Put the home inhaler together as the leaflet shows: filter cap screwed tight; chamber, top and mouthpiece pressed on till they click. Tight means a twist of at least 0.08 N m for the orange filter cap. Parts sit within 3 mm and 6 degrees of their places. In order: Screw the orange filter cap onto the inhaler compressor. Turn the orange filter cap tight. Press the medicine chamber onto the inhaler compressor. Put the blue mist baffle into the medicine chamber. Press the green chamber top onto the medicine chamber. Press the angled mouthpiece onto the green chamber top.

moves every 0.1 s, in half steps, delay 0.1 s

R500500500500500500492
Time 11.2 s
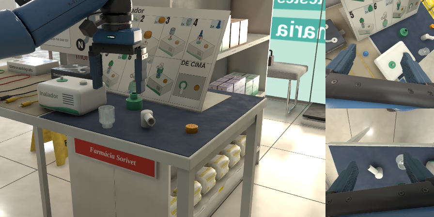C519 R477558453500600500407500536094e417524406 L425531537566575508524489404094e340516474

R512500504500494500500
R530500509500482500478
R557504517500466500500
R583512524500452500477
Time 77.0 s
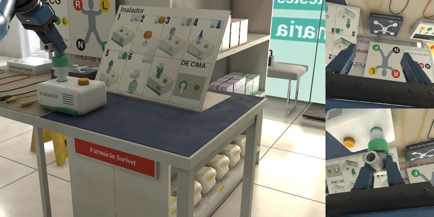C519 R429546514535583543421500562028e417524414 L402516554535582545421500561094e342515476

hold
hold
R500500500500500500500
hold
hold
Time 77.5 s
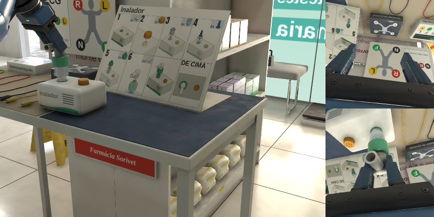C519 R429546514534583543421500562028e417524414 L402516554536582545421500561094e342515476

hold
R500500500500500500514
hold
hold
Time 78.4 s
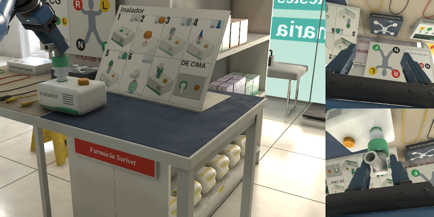C519 R429546514535583544421500562042e417524414 L402516554536582545421500561094e342515476

R487466484502500499506
R480446473
R470430462
R467422457
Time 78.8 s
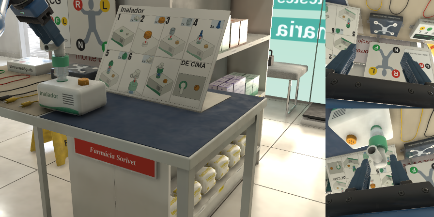C519 R426539511535583544421500562042e417524413 L402516554536582545421500561094e342515476

R468422459
R475436466
R482454476
R489474488
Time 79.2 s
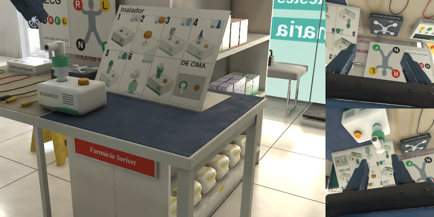C519 R419523502535582545421500562048e415524415 L402516554536582545421500561094e342515476

R497490495
hold
hold
hold
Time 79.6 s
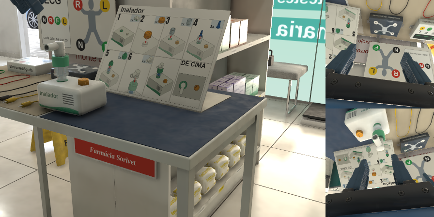C519 R418519501535583544421500562048e415524417 L402516554536582545421500561094e342515476

hold
hold
hold
hold
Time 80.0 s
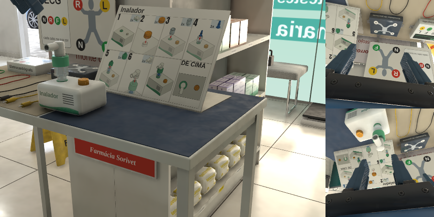C519 R418519501535583544421500562048e415524417 L402516554536582545421500561094e342515476

R500500500
hold
hold
hold
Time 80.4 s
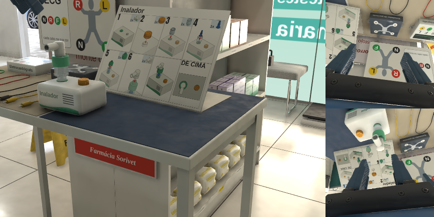C519 R418519501535583544421500562048e415524417 L402516554536582545421500561094e342515476

done
